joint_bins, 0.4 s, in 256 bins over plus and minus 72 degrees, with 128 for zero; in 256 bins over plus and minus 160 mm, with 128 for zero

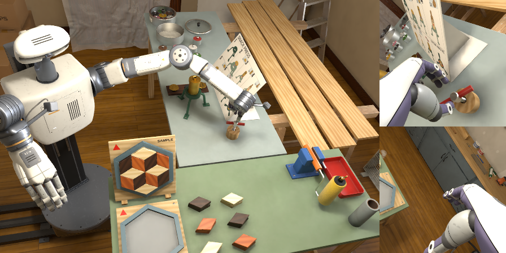R joints 133 42 -87 85 -86 97 -136, 538 -219 1281, 0 0 -100, 100 0 0, 96, tips 15 -12 123, 21 106 124, 4 106 125, -13 107 122, -28 104 102. L joints -58 130 23 54 100 -92 123, 505 660 942, 1 0 -100, 69 -72 0, 36, tips 15 -21 124, 24 -72 125, 6 -72 125, -10 -40 66, -21 -39 60. Torso joints 615. Base. Camera 1053 -301 2032, -44 50 -75, 68 73 9

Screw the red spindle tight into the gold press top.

128 128 128 128 128 128 128 255 128 128 128 128 128 128 128 128 128 128 128 128 128 128 128 123 127 129 129 128 133 130 94 128 128 128 128 128 128 128 128 128 128 128 128 128 128 128 128 128 128 128
